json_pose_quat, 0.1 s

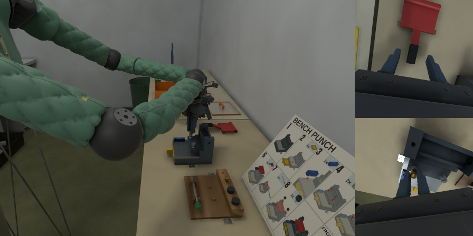R 742 279 887, 0 0 -100, 62 -79 0, 15. L 835 502 869, 37 5 -93, 12 -99 0, 57. Base. Camera 700 -637 1349, -2 91 -41, 100 4 3
{"right": {"position": [0.742, 0.279, 0.887], "rotation": [0.000, 0.945, 0.326, -0.001], "gripper": 0.015}, "left": {"position": [0.835, 0.502, 0.869], "rotation": [0.012, -0.981, -0.057, -0.188], "gripper": 0.057}, "base": [0.000, 0.000, 0.000]}

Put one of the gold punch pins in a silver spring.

{"right": {"position": [0.741, 0.280, 0.882], "gripper": 0.027}}
